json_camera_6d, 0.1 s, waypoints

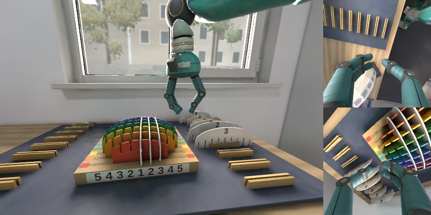R 68 0 335, 10 96 27, -90 -2 43, 20, tips 0 -19 146, 12 18 147, -12 18 147. L -437 -70 136, -1 96 26, 25 26 -93, 20, tips 0 19 145, 12 -18 147, -12 -18 147. Base. Head 12 12. Camera 218, 0 -98 -21
{"right": {"position": [0.068, 0.000, 0.335], "rotation": [-0.415, 0.286, -0.864, -0.904, -0.025, 0.426], "gripper": 0.020, "thumb": [0.000, -0.019, 0.146], "index": [0.012, 0.018, 0.147], "middle": [-0.012, 0.018, 0.147]}, "left": {"position": [-0.437, -0.070, 0.136], "rotation": [0.969, -0.056, 0.242, 0.248, 0.257, -0.934], "gripper": 0.020, "thumb": [0.000, 0.019, 0.145], "index": [0.012, -0.018, 0.147], "middle": [-0.012, -0.018, 0.147]}, "base": [0.000, 0.000, 0.000], "head": [0.206, 0.208]}

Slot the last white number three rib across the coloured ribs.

{"right": {"position": [0.106, -0.001, 0.342], "rotation": [-0.657, 0.245, -0.713, -0.750, -0.119, 0.650], "gripper": 0.020, "thumb": [0.000, -0.019, 0.146], "index": [0.012, 0.019, 0.147], "middle": [-0.012, 0.018, 0.147]}, "left": {"position": [-0.436, -0.070, 0.136], "rotation": [0.969, -0.055, 0.241, 0.247, 0.256, -0.934], "gripper": 0.020, "thumb": [0.000, 0.019, 0.145], "index": [0.012, -0.018, 0.147], "middle": [-0.012, -0.018, 0.147]}, "base": [0.000, 0.000, 0.000], "head": [0.206, 0.208]}
